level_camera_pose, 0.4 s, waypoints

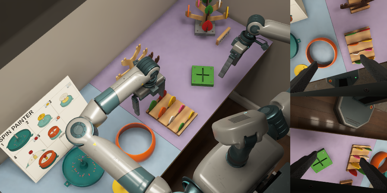R 352 1417 999, -32 93 -21, -57 -36 -74, 128. L -19 1373 793, 0 100 0, 75 0 67, 128. Camera 1636, -2 86 51, 100 3 0
R588854500468593479443464426128 L495843448500600500575500567128

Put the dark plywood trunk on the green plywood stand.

R566849498479595477476472407128
